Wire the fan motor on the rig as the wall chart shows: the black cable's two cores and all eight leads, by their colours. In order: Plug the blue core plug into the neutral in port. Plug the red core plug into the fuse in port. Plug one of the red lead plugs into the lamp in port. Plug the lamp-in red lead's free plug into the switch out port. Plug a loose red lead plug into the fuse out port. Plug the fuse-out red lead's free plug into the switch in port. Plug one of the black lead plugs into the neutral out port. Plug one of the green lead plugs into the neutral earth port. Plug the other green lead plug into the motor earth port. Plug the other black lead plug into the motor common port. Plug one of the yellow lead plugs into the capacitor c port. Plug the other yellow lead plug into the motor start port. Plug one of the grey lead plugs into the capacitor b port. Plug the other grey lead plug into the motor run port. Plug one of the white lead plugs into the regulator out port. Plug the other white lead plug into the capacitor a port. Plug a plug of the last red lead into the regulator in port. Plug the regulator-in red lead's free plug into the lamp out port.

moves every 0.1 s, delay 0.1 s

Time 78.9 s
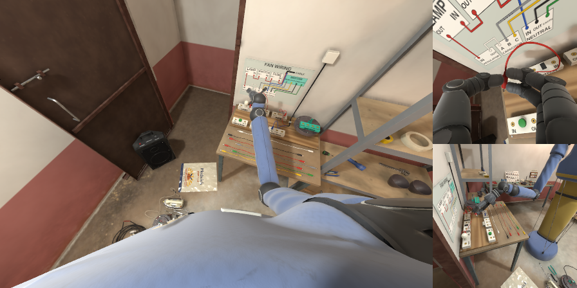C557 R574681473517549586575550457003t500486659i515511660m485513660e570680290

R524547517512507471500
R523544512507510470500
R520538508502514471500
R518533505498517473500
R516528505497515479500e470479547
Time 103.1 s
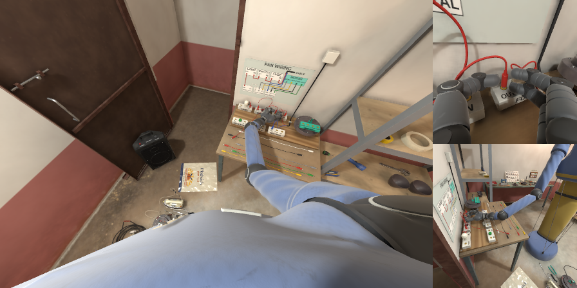C557 R628719472574516565566496425017t500479658i515519660m485519660e549670311

R502487502490498491500
R502493502490498491500
R501497501493499494500
hold
R498497499500500499500
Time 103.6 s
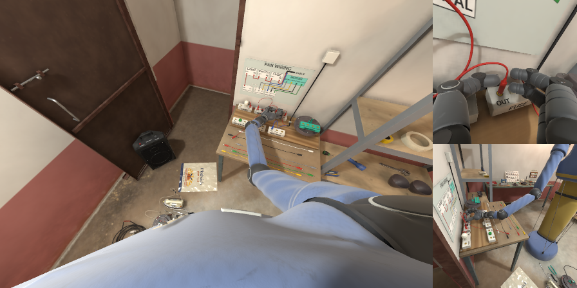C557 R629716473574516565567476429017t500479658i515519660m485519660e552670312

R498498499
hold
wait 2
Rt500503500i500497500m500497500
Rt500505500i500495500m500495500
Ri500495500m500495500
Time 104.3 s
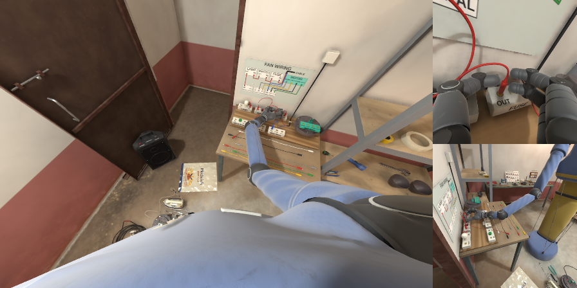C557 R629716473575516565567476429014t500481658i515517660m485517660e552670312

Rt500504500i500495500m500495500
Rt500499500i500495500m500495500
Rt500498500i500495500m500498500
Ri500494500m500500499
Ri500494500
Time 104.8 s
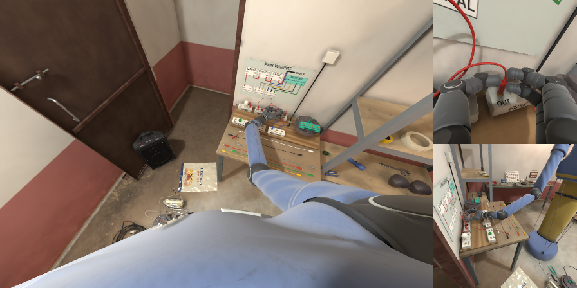C557 R629716473575516565567476429007t500482659i515511661m485512661e552670312

Ri500494499
Ri500493499
Rt500508497i500494496m500495498
Rt500515493i500490493m500489495
Rt500520488i500485489m500485492
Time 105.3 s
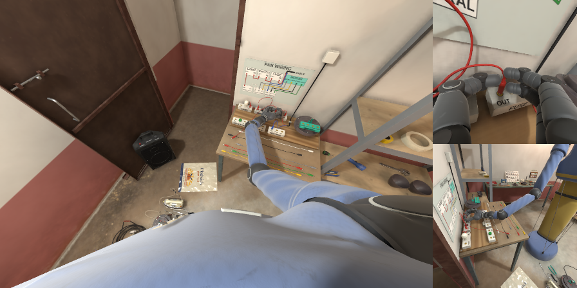C557 R629716473574516565567476429002t500484658i515506661m485511659e552670312

R500499499
R500500499m500485492
R500503499i500486491
R499507498
R499510498
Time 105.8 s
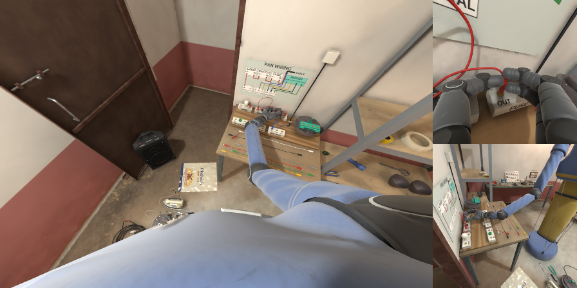C557 R629716473575516565567476429000t500487657i515505660m485511659e552670313

R499513497t500516491
R499510498t500514492i500487492m500486493
Rt500512494i500489494m500487494
R500504498t500510495i500490494m500489495
R500499498t500508496i500492495m500491496
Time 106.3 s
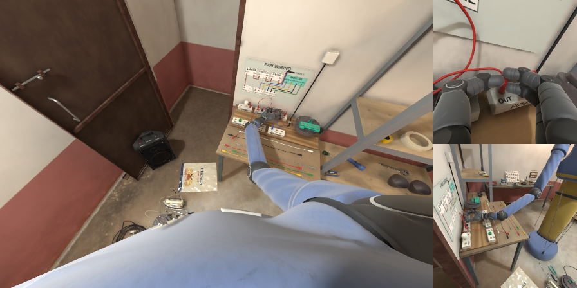C557 R630718474575515565567477429000t500487657i515505660m485511660e553669315

R500498499t500506497i500493496m500493497
Rt500504499i500495497m500494498
Rt500502500i500496498m500496499
hold
hold
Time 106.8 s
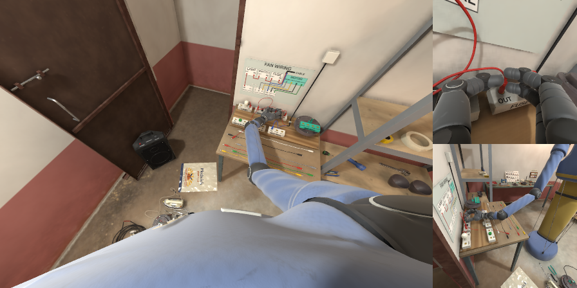C557 R629717473574516565567476429001t500486658i515507662m485512661e552670313

Rt500502499
Rt500500499i500499498m500499499
Rt500496500i500507498m500504499
Rt500492501i500512498m500508499
Rt500492502i500512499m500509500
Rt500495501i500510500
Ri500504500
